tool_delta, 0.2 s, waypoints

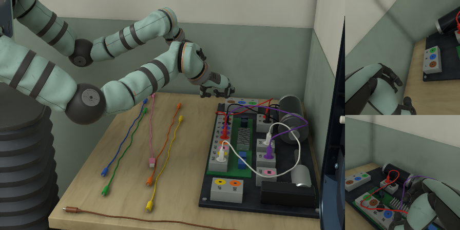R 125 496 1259, 0 86 51, 100 0 0, 15, tips 14 20 91, 14 59 91, 5 36 62. L 72 502 1518, 7 100 2, -83 7 -55, 16, tips 14 -20 91, 14 -59 92, 6 -37 63. Base. Camera 1484, 0 40 92, 100 -1 0

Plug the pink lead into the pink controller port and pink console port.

R479469498501482499501t500500500i500500500m500500500 L466508511501492511500t500500500i500500500m500500500 B500500500
